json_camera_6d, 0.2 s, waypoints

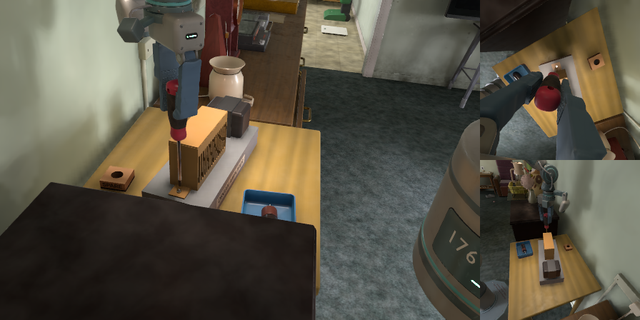R -109 -91 641, -7 82 56, -61 -48 63, 31. Base. Camera 519, 7 -83 -56
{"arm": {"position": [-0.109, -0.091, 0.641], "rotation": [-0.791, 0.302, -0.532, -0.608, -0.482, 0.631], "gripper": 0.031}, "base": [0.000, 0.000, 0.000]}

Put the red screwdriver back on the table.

{"arm": {"position": [-0.095, -0.103, 0.626], "rotation": [-0.784, 0.303, -0.541, -0.617, -0.474, 0.628], "gripper": 0.021}, "base": [0.000, 0.000, 0.000]}
